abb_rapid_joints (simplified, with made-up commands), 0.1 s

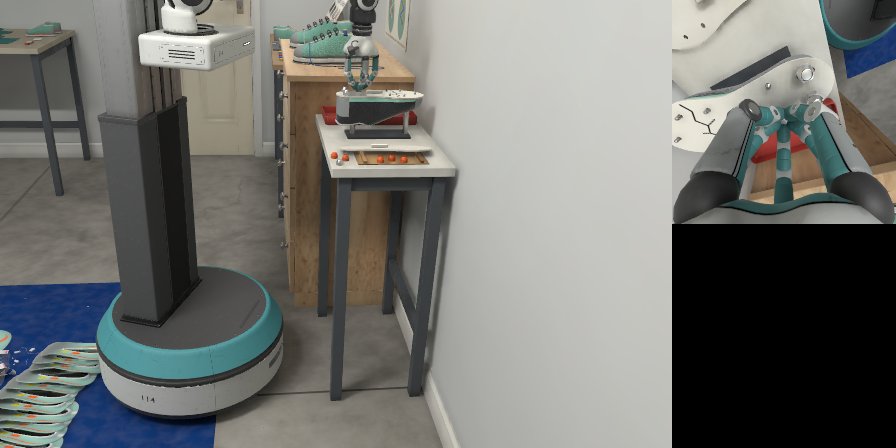R joints -32 31 111 1 38 -89, 481 277 973, -1 0 -100, -51 86 1, 8, tips 0 -12 144, 11 -4 145, 7 10 145, -7 9 145, -11 -4 144. Torso joints 772. Camera 830 -1530 1379, -20 88 -43, 97 23 3
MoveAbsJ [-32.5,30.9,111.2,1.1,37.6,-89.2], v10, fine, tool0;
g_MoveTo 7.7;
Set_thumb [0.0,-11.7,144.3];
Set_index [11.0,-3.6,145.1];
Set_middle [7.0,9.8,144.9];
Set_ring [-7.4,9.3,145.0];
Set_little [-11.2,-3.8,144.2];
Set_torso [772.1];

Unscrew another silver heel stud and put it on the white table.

MoveAbsJ [-32.5,31.2,111.4,0.8,36.9,-114.9], v20, fine, tool0;
g_MoveTo 0.0;
Set_thumb [0.0,-4.1,139.7];
Set_index [-3.5,1.3,135.6];
Set_middle [-1.1,-2.4,135.8];
Set_ring [1.6,-1.8,136.0];
Set_little [1.4,0.5,136.3];
